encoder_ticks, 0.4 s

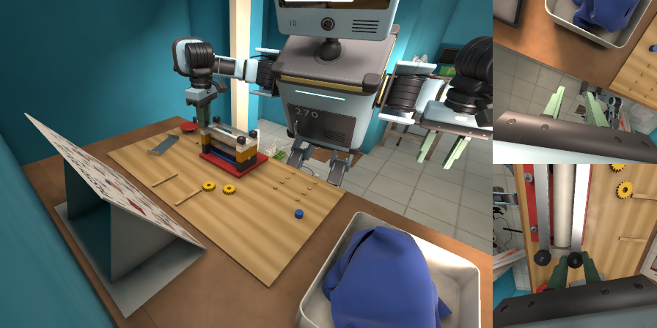R joints 138 64 -85 120 -77 101 -40, 440 -303 146, 0 0 -100, 99 14 0, 27. L joints 147 71 -85 123 -69 107 -123, 399 333 196, 0 0 -100, 2 -100 0, 39. Torso joints 266. Base. Camera 999 197 470, -72 -42 -55, -52 85 2
3614,2781,1086,3419,1166,3200,1587,27,3724,2856,1084,3450,1261,3271,646,39,266,0,0,2048

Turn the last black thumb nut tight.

3635,2777,1057,3416,1171,3191,2113,15,3723,2857,1084,3450,1260,3270,644,39,266,0,0,2048
